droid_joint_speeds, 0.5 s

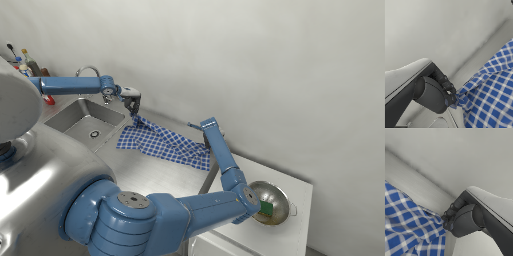R joints 45 30 -58 82 32 -67 46, 819 -173 106, -14 1 -99, 99 0 -14, 0, tips 19 54 176, 34 68 177, 8 72 177, -15 61 80, -31 59 72. L joints 63 59 -82 98 52 -45 36, 781 339 212, 0 0 -100, -97 25 0, 0, tips 21 -49 174, 32 -67 177, 5 -62 175, -14 -61 80, -31 -60 72. Torso joints 636. Camera -10 -437 1149, 63 29 -72, 45 -89 3

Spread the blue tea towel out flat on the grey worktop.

[0.01, -0.01, 0.00, -0.01, 0.00, 0.00, 0.00, 1.00, 0.000, 0.000, 0.000, 0.000, 0.000, 0.000, 0.000, 0.000, 0.000, 0.000, 0.000, 0.000, 0.000, 0.000, 0.000, 0.00, 0.00, 0.00, -0.01, 0.00, 0.00, -0.01, 1.00, 0.000, 0.000, 0.000, 0.000, 0.000, 0.000, 0.000, 0.000, 0.000, 0.000, 0.000, 0.000, 0.000, 0.000, 0.000, 0.000]
